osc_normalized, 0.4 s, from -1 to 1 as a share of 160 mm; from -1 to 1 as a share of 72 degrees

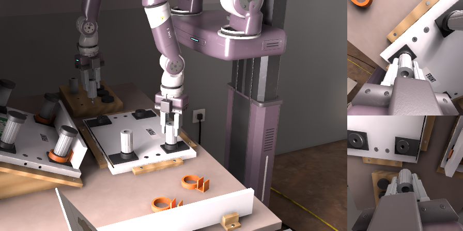R 438 -199 142, -1 0 -100, 95 30 -1, 35. L 272 159 86, 0 0 -100, 63 -78 0, 35. Base. Camera 772 1274 671, -38 -83 -40, -91 41 1

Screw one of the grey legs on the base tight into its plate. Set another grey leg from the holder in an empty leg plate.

[-0.088, 0.321, -0.029, 0.004, 0.001, 0.509, 0.46, -0.001, -0.001, -0.001, 0.001, 0.003, -0.663, 0.48, 0.000, 0.000, 0.000]
